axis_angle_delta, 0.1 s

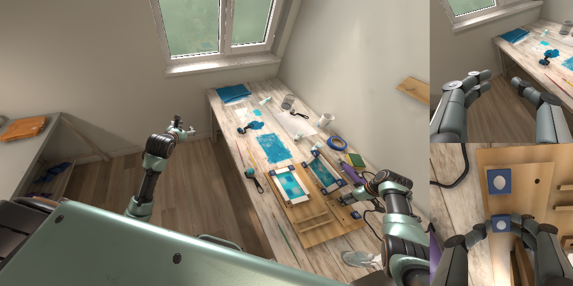R 489 -565 46, 0 0 -100, -49 87 0, 29, tips 0 -23 146, 12 23 147, -12 23 147. L 559 271 295, 87 6 -49, -3 -98 -17, 34, tips 0 26 145, 12 -25 146, -12 -25 146. Base. Head 14 52. Camera 126 17 786, 60 15 -79, 24 -97 0

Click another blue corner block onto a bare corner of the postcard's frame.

right position: 0.0 0.0 0.2; gripper: 1.1; thumb: 0.0 2.7 -1.3; index: 0.0 -2.1 -0.8; middle: 0.0 -2.1 -0.8
left position: 0.0 0.0 0.0; gripper: 3.4; thumb: 0.0 0.0 0.0; index: 0.0 -0.1 0.0; middle: 0.0 0.0 0.0
base: 0.0 0.0 0.0
